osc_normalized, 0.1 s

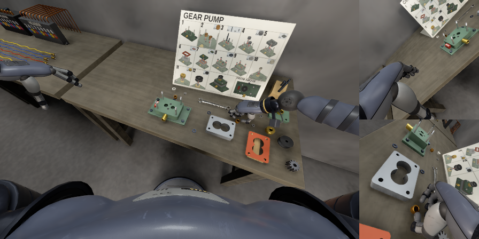R 451 -279 872, 0 0 -100, 50 87 0, 13, tips 17 27 106, 17 67 107, 6 44 74, -10 40 66, -22 39 60. L 400 399 1093, 0 0 -100, -87 50 0, 96, tips 15 12 123, 21 -106 124, 4 -106 125, -13 -107 122, -28 -104 102. Base. Head 1 58. Camera 119 2 1405, 52 1 -85, 2 -100 0

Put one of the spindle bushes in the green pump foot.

[0.002, 0.000, -0.019, 0.000, 0.000, 0.000, 0.73, 0.000, 0.000, 0.000, 0.000, 0.000, 0.000, 0.000, 0.000, 0.000, 0.000, 0.000, 0.000, 0.000, 0.000, 0.000, 0.000, 0.000, 0.000, 0.000, 0.000, 0.000, -1.00, 0.000, 0.000, 0.000, 0.000, 0.000, 0.000, 0.000, 0.000, 0.000, 0.000, 0.000, 0.000, 0.000, 0.000, 0.000, 0.000, 0.000, 0.000, 0.000, 0.000]
